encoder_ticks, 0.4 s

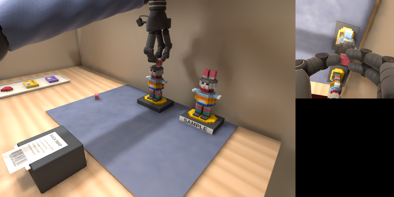R joints 35 1 -4 75 3 -108 -12, 935 -219 201, 3 -3 -100, 98 20 2, 11, tips 0 -19 159, 15 11 158, -15 19 160. Torso joints 926. Base. Camera 417 -638 356, 67 60 -43, 68 -74 2
2446,2056,1999,2896,2087,822,1916,11,0,-19,159,15,11,158,-15,19,160,926,0,0,2048

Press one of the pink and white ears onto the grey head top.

2448,2056,1999,2906,2087,810,1916,19,0,-22,158,15,19,159,-15,21,160,926,0,0,2048
